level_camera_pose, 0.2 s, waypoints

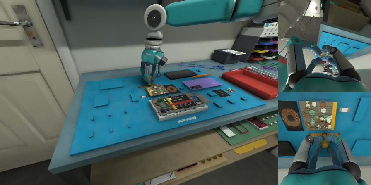R 46 216 409, -3 100 0, -88 -3 48, 7, tips 0 -10 122, 10 0 122, 0 11 123, -10 0 122. L -237 102 105, 40 91 12, -90 36 25, 6, tips 0 0 123, 19 0 91, 0 -19 91, -19 0 91. Base. Head -27 35. Camera 260, 0 57 82, 100 0 0
R511554352497600500412497548007t500500500i500500500m500500500r500500500 L441525276540591512410536525006t500500500i500500500m500500500r500500500 B500500500 E500500

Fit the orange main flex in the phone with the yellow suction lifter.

R511552353497600500412497548000t500522484i468500473m501469475r531500475 Lt500500501m500500501
